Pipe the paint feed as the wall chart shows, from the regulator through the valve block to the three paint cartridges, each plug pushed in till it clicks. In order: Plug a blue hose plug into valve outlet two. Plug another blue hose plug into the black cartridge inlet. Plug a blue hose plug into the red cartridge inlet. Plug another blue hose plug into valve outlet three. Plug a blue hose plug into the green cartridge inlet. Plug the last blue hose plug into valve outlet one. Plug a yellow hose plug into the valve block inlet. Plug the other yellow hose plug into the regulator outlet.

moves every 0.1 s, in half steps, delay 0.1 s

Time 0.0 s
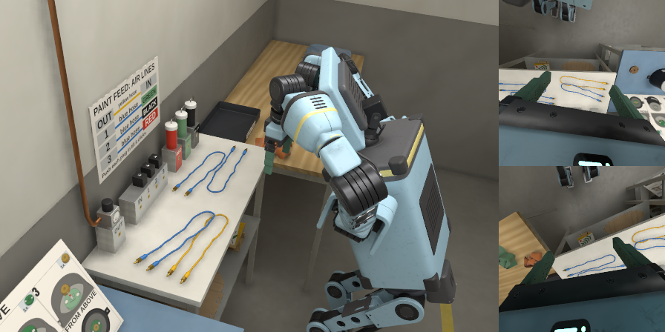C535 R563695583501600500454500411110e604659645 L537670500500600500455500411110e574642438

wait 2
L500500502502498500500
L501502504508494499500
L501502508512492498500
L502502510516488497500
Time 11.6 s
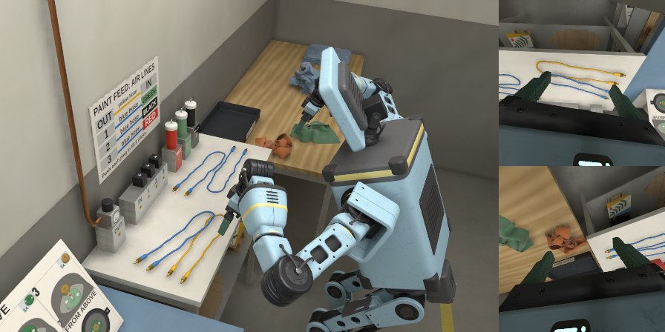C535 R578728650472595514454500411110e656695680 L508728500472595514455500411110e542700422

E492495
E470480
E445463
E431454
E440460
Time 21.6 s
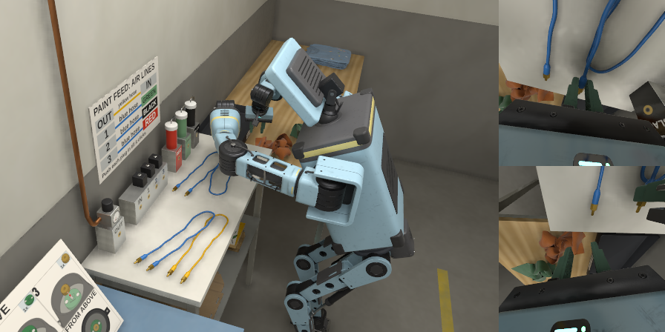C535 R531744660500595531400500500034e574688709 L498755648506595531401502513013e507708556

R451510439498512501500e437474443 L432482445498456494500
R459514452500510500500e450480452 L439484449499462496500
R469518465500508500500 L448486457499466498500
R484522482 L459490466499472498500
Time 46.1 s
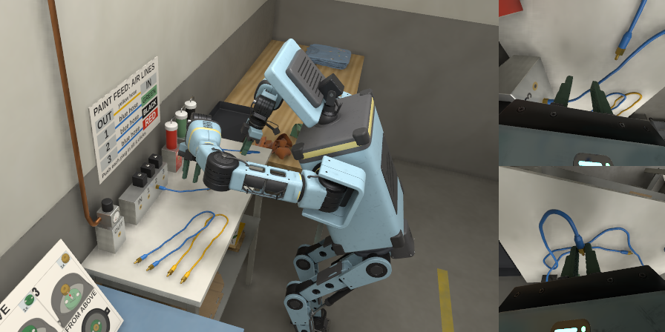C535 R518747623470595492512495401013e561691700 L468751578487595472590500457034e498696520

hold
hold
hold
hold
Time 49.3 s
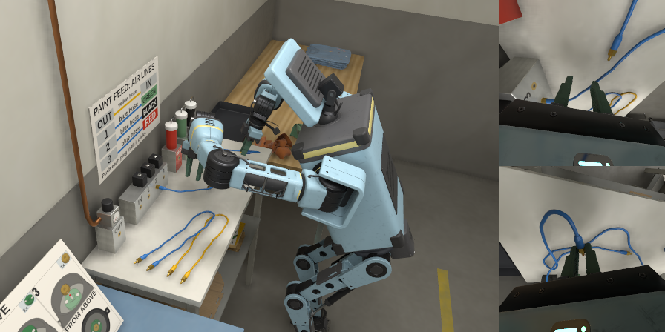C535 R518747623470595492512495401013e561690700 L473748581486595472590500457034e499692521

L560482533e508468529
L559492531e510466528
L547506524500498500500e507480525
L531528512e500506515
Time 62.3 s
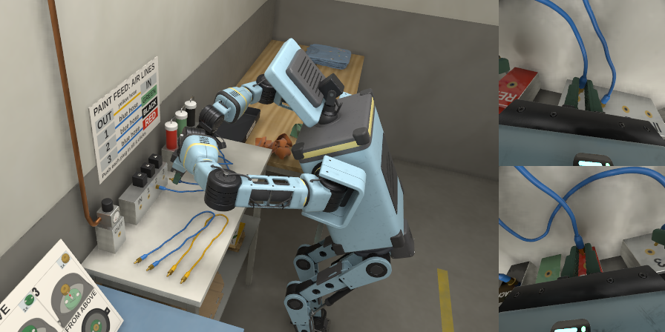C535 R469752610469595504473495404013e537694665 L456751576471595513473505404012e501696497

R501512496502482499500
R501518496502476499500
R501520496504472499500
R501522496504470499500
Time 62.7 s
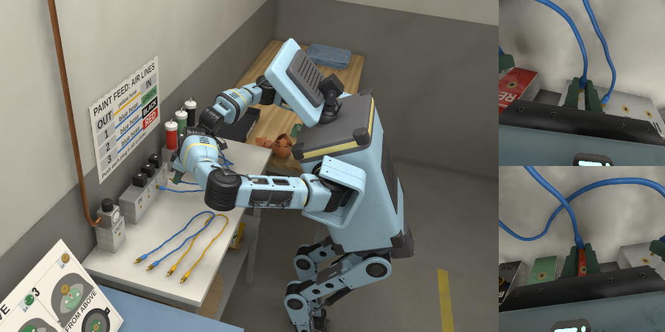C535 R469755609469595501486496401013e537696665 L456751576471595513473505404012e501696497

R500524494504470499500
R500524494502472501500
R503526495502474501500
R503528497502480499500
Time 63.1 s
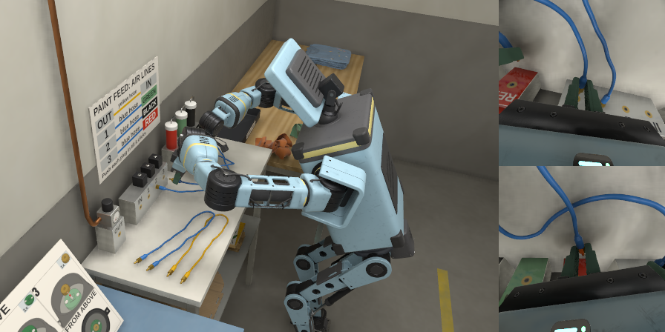C535 R469760608469595497508499400013e537699666 L456751576471595513473505404012e501696497

R501528498502488499500
R499522498e499502496
R499512498500498500500e499498496
R500508500
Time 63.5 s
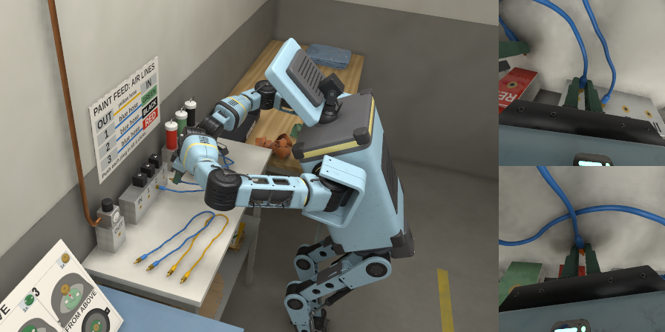C535 R469764608469595495516500401013e537701667 L456751576471595513473505404012e501695497

hold
hold
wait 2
R500504500500500500513
R502500501
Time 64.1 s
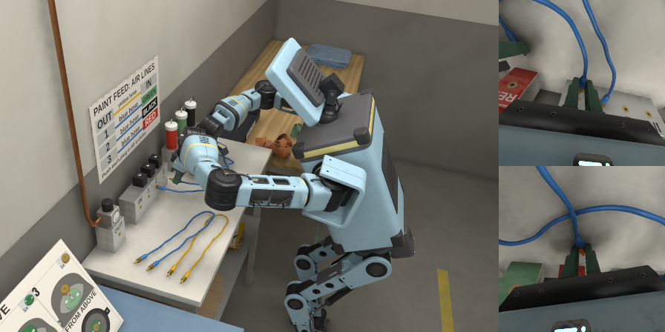C535 R469764608469595495516500401014e537701667 L456751576471595513473505404012e501695497

R509498502
R517498501
R518498503 L500498500
R516500504
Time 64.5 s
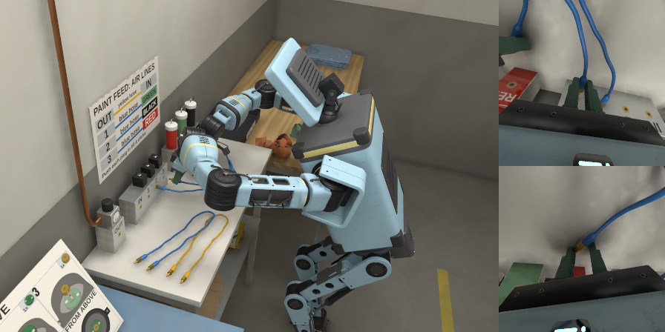C535 R472764608469595495516500401027e538701669 L456751576472595513473505404012e501695497

R509502502
hold
hold
hold
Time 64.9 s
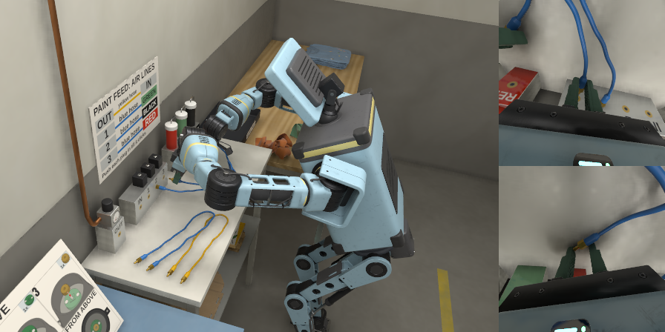C535 R473764608469595495516500401027e538701670 L456751576471595513473505404012e501695497

hold
hold
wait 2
R500488500 L485502506
R500476500500502500500 L472502510
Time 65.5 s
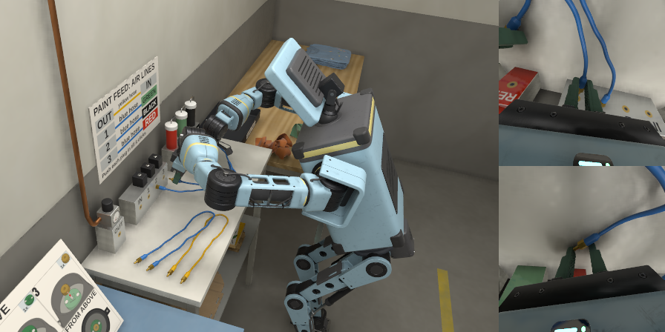C535 R473764608469595495516500401026e538701670 L456751576471595513473505404012e501696498

R501464504500510500500 L472502510
R502460506500518500500 L479500506
R502462506500526500500 L485500505
R502472506500528500500 L487500504e498494513
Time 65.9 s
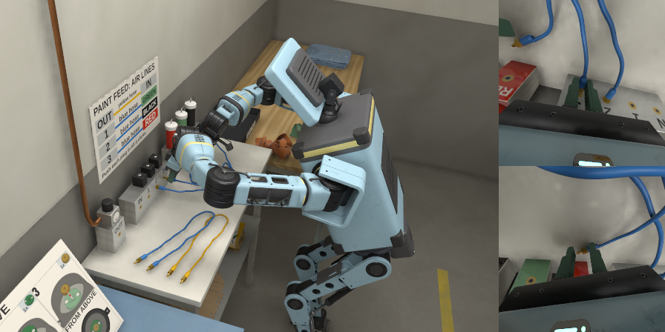C535 R473757609469595497509500400026e539697670 L450751577472595513473505404012e500696501

R500478508500528500500 L483498505500500500500
R500480508500528500500 L479498506499500498500
R500486506500522500500e497480490 L477498507499500498500
R497490505500514500500e500484494 L475498507
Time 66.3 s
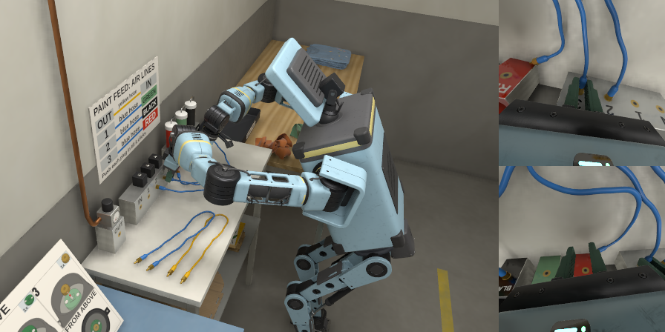C535 R474752610469595504488500401026e539694668 L449751578474596512473505404012e500696504

L473500508505500509500
R495502504499502498500 L473502508507498517500
L481504506505498517500
L481504506507500517500
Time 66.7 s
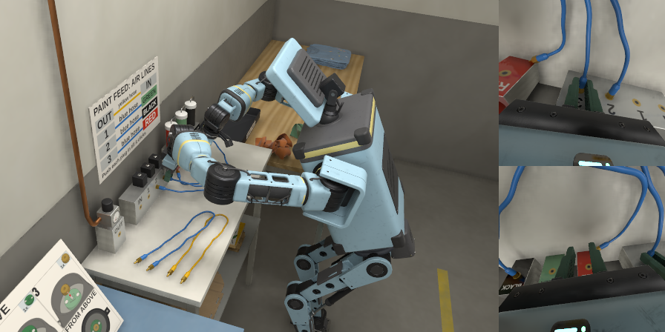C535 R474750611469595506482500402026e539692667 L448752578473595512473505404012e500696504

L481504506506500513500
R496504501
hold
hold
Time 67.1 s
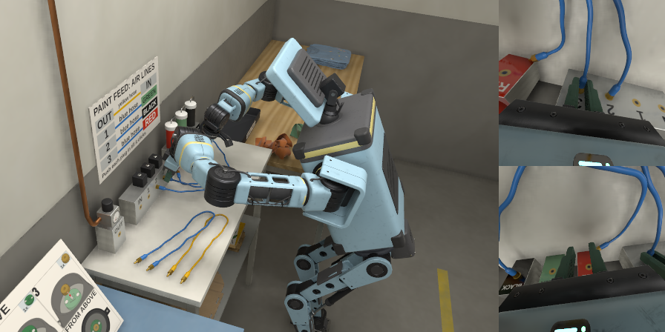C535 R474750611470595506482500402026e538692667 L448752578468594514473505404012e500696502

hold
hold
R492504502
R492506502
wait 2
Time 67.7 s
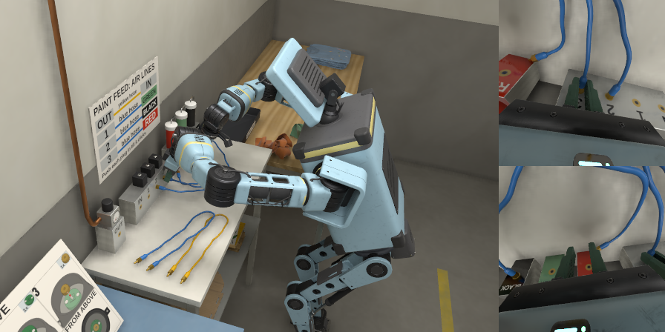C535 R474750611470595506482500402026e538692667 L448752578468594514473505404012e500696502

L492500502500500500500
L502498499498500494500
L504498499
L504498501
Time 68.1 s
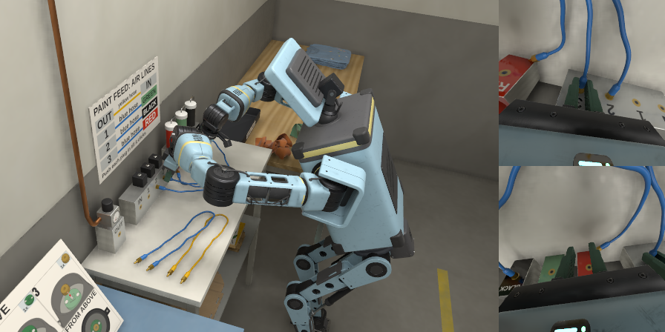C535 R473751611470595506482500402026e538692667 L448752578470595513473505404012e500696503

hold
hold
R501500502500500500508 L504498501499502498522
hold
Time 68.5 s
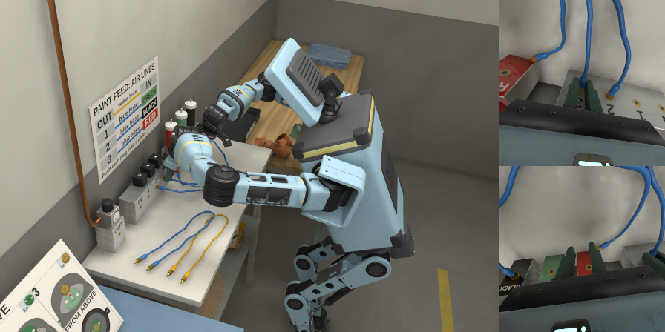C535 R473751611470595506482500402027e538692667 L448752578470595513473505404018e500696503

L504500499500500500500
hold
R499500498
Re498518501
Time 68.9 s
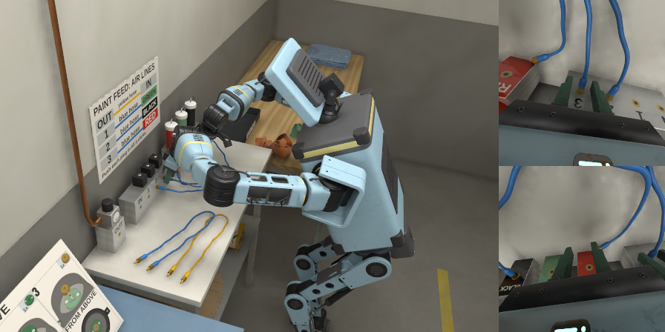C535 R473751611470595506482500402034e538692667 L448752578470595513473505404034e500696502

Re498536507
Re495546504
Re497542503
Re499538502 L500494500
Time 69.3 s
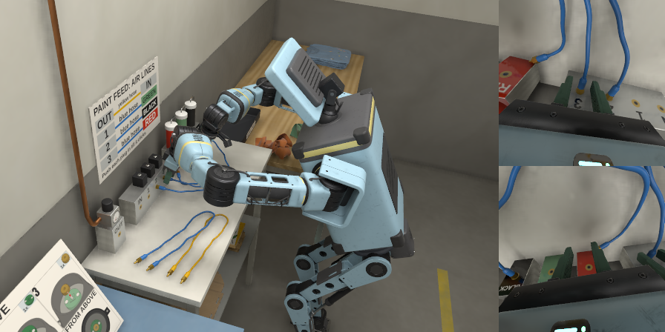C535 R473751611470595506482500402034e537701668 L448752578470595513473505404034e500696502

R500498500 L507476496
R500496500500502500500 L516460489
R499490498500508500500 L523448472e512470469
R496480495500514500500 L530446452498500501500e517464453
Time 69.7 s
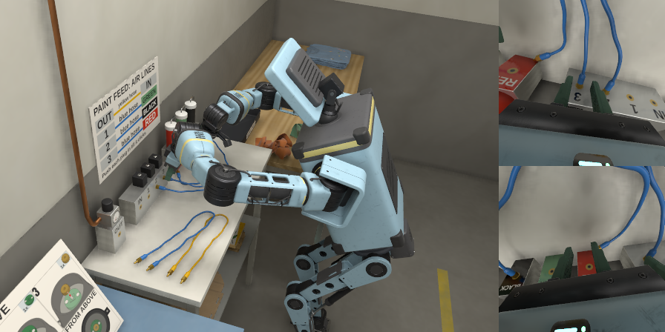C535 R473750611470595506481500402034e537703668 L450746577470594514473505404034e500694501

R491470492500520500500 L533462428
R488466489500524500500 L539480412498500499500
R481470487500528500500 L542488408498500499500
R474480483500528500500 L549488411496500499500
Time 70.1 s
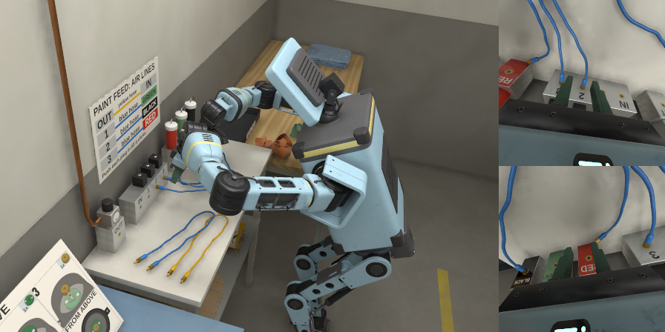C535 R471744609471595510465500406034e536700663 L458738561470595512473504404034e506690486

R467492480500528500500 L554490415
R464502477501528502500 L559490418496500499500
R461512472501526502500 L562490426e552502428
R458520471500524500500 L562490434496500499500
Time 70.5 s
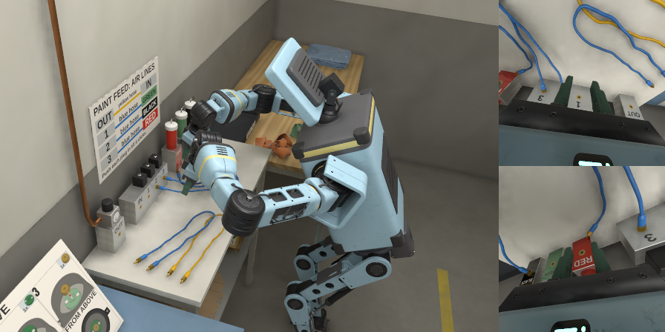C535 R464743605474595516446500416034e533698651 L471736543470595510473501404034e515691469

R467532479500518500500 L547492455
R476540488501512502500 L529496473
R484536496501506502500 L514498490
R492526500
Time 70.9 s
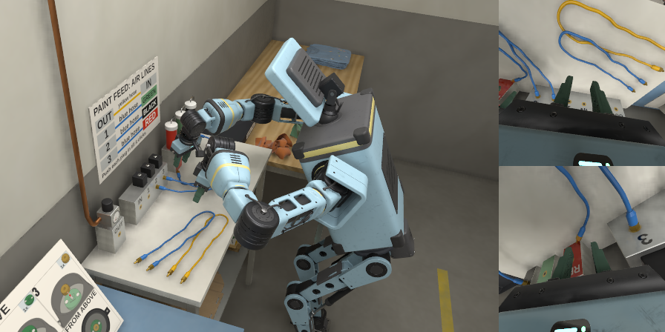C535 R457750601476595520436500423034e532701636 L480734534470595509473500404034e524692459

L502500499
hold
hold
R500500500
hold
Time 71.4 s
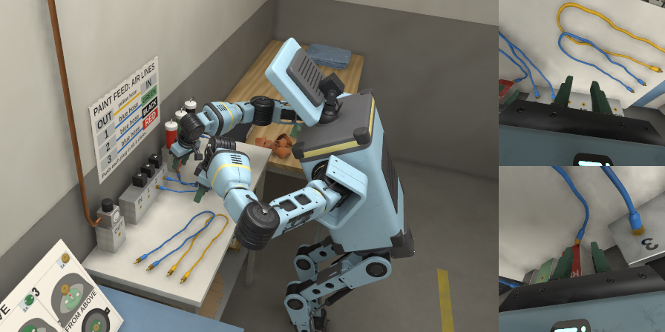C535 R457752601476595520436500423034e532703634 L480734534470595509473500404034e524692458

hold
R502500499
R504498499
hold
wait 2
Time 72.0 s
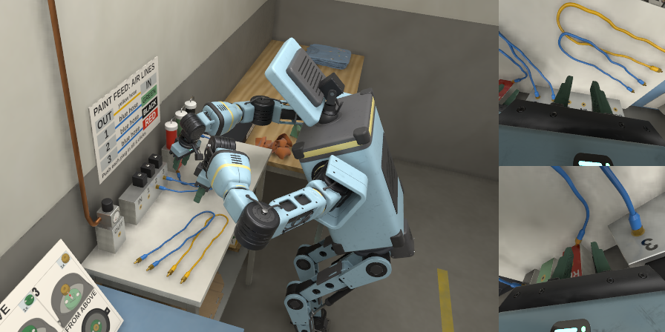C535 R457752601476595520436500423034e532703635 L480734534470595509473500404034e524692458

R497516503
R493534506
R492546507
R493544506
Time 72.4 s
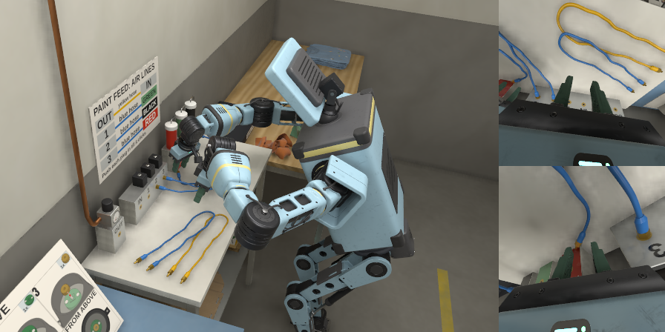C535 R456758602476595520436500423034e532707635 L480734534470595508473500404034e524692458

R495536504
R497528503
R498520501
R500514500
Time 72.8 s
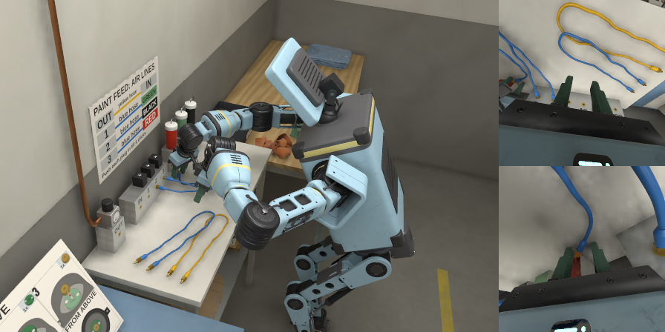C535 R455764602476595520436500423034e532710634 L480734534470595509473500404034e524692458

hold
hold
hold
R502502501
R505498503
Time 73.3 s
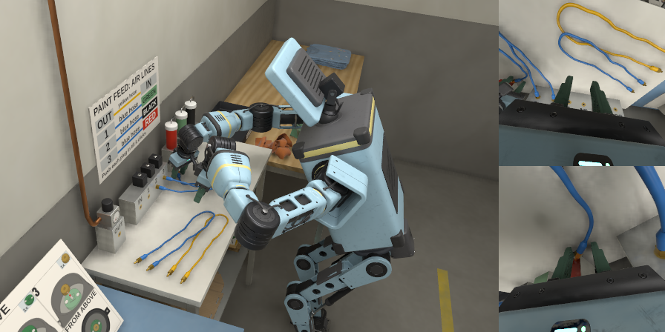C535 R455764602476595520436500423034e532710634 L480734534470595509473500404034e524692458

R512498507
R519498509e501492537
R522500510
R517500509
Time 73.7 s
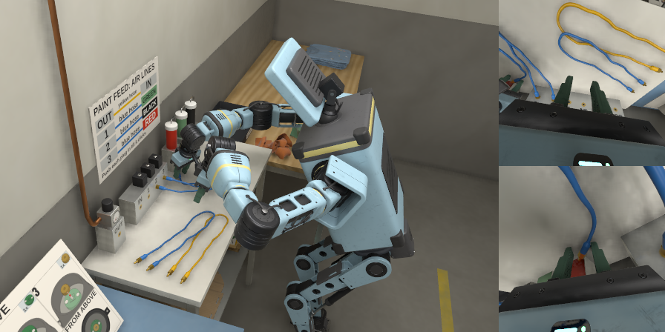C535 R458764604476595520436500423034e532709641 L480734534470595509473500404034e524692458

R510502505
hold
hold
hold
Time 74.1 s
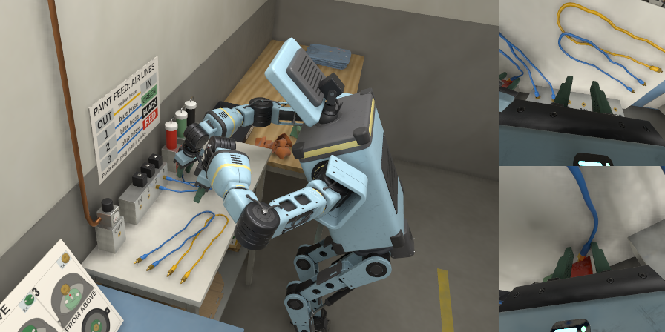C535 R460764605476595520436500423034e532709643 L480734534470595509473500404034e524692458

R502500499500500500466
hold
hold
hold
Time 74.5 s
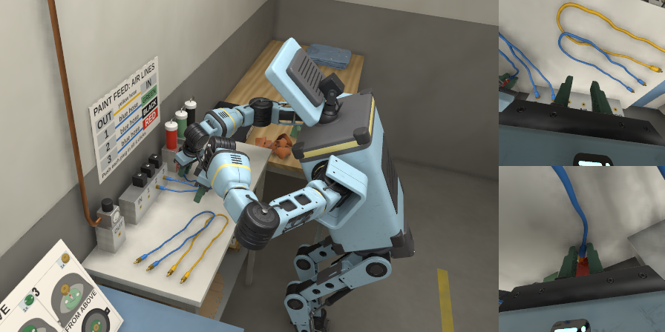C535 R461764605477595520436500423014e532709643 L480734534470595509473500404034e524692458

hold
hold
hold
hold
R493500504
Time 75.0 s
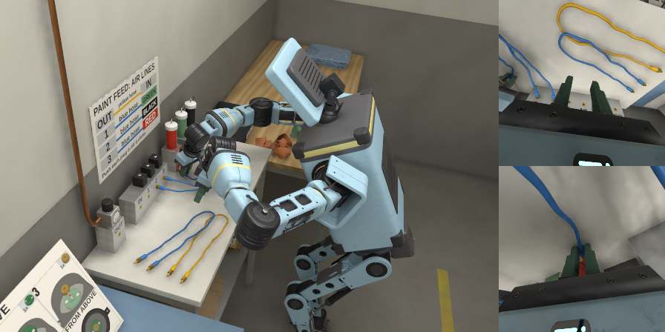C535 R461764604477595520436500423012e532709643 L480734534470595509473500404034e524692458

R501488504501496502500
R513472502501492502500
R524460503499484502500
R531458507496476501500
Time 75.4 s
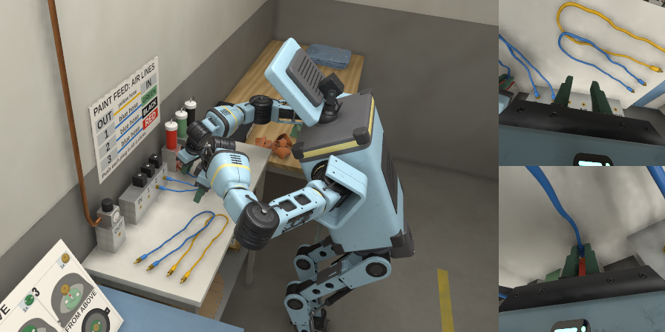C535 R464759605474595518441499419012e533707649 L480734534470595509473500404034e524692458

R529464514496466501500
R522474519496462501500
R514480519496466501500
R506486515498472501500
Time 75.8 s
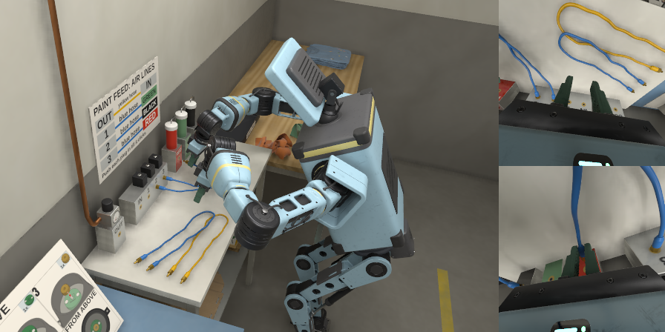C535 R469753608470595508463496407012e535705662 L480734534470595509473500404034e524692458

R497492511498480501500
R490498509498488501500
R492502507
Re501492502
